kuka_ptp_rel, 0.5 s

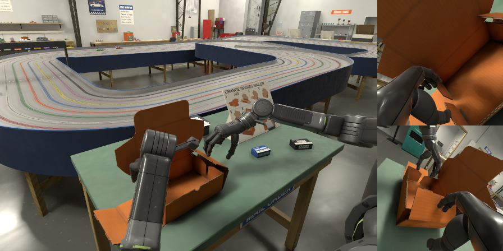R joints 54 49 -51 91 102 -52 -42, 525 -165 101, 10 32 -94, 43 84 33, 68, tips 15 5 124, 25 89 125, 6 88 125, -10 40 66, -21 39 59. L joints 45 20 -35 102 25 -90 29, 538 108 87, 0 0 -100, -98 20 0, 60, tips 14 -13 124, 21 -88 125, 4 -86 125, -13 -89 122, -28 -91 109. Torso joints 277. Base. Camera 64 376 534, 69 -59 -42, -65 -76 1

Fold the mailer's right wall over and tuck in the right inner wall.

R: PTP_REL {A1 1.32, A2 -12.20, A3 2.52, A4 -15.98, A5 9.42, A6 -11.94, A7 -23.81}
R: GRIP(68.2)
R: SET_index({index_x -0.8, index_y -2.1, index_z -0.2})
L: GRIP(66.6)
